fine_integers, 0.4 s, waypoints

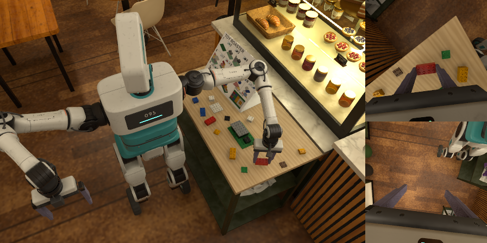R 366 -392 1150, 0 0 -100, 0 100 0, 128. L 366 483 848, 0 0 -100, -48 -88 0, 63. Base. Camera 873 -158 2146, -56 23 -80, 40 91 -2
36559,-39190,114998,17,31411,0,12800,36650,48334,84805,-30401,7757,-64,6258,0,0,0

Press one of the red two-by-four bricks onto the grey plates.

36576,-39193,115019,17,31412,-1,12800,36902,49147,86811,-31057,4458,-58,5296,0,1,0
